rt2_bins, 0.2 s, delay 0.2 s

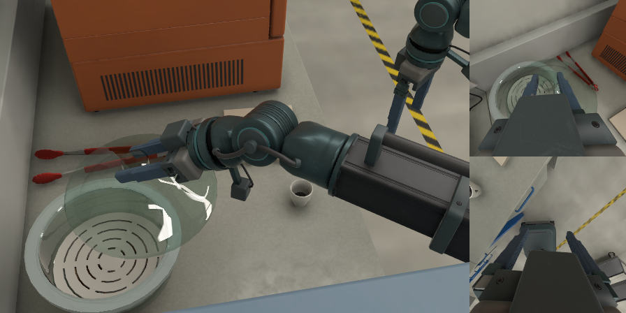R 531 -153 981, 0 0 -100, -14 -99 0, 80. L 795 281 1088, 80 25 -55, 30 -95 0, 39. Camera 377 602 1696, 38 -53 -76, -82 -58 -1

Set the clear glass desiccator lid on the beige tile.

0 128 128 128 128 128 128 0 127 92 128 128 128 111 163
